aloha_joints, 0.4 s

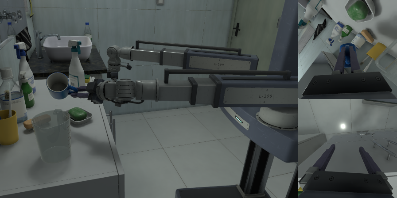R joints 23 97 137 0 -90 -23, 636 -414 824, 0 0 -100, 0 100 0, 80. L joints -3 54 88 64 -37 -23, 775 1 1000, 77 -58 -26, 27 67 -69, 13. Torso joints 573. Camera 612 869 1350, -12 -91 -40, -99 12 3
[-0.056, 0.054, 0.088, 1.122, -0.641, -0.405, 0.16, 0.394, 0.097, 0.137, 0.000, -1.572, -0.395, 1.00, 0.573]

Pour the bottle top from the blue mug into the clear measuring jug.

[0.072, 0.052, 0.087, 1.321, -0.752, -0.303, 0.00, 0.394, 0.097, 0.137, 0.000, -1.571, -0.394, 1.00, 0.573]
